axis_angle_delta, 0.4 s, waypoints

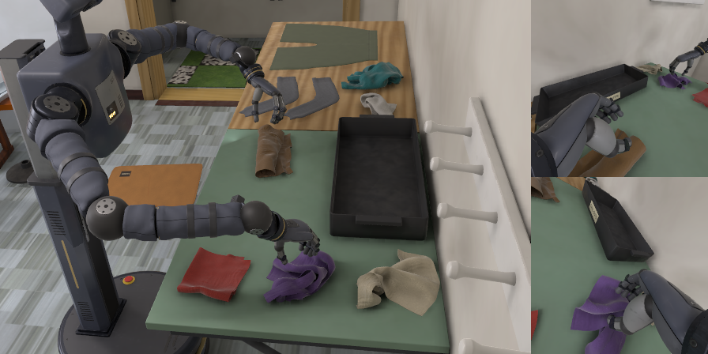R 652 -289 81, 2 8 -100, 69 72 7, 44, tips 14 18 125, 21 76 125, 4 77 126, -13 77 122, -28 79 109. L 507 222 182, -8 -57 -82, -96 26 -9, 42, tips 15 -18 125, 21 -76 126, 4 -76 126, -13 -76 122, -27 -78 109. Base. Camera 801 -1345 1019, -16 82 -55, 99 15 -6

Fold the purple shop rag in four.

right position: 0.0 0.5 -4.1; rotation: -0.07 -0.04 1.00 22.6; gripper: 4.4; thumb: 0.0 0.1 0.0; index: 0.0 -0.1 0.0; middle: 0.0 -0.1 0.0; ring: 0.0 -0.1 0.0; little: 0.0 -0.1 0.0
left position: 0.0 0.0 0.0; thumb: 0.0 -0.1 0.0; index: 0.0 0.0 0.0; middle: 0.0 0.0 0.0; ring: 0.0 0.1 0.0; little: 0.0 0.1 0.0
base: 0.0 0.0 0.0
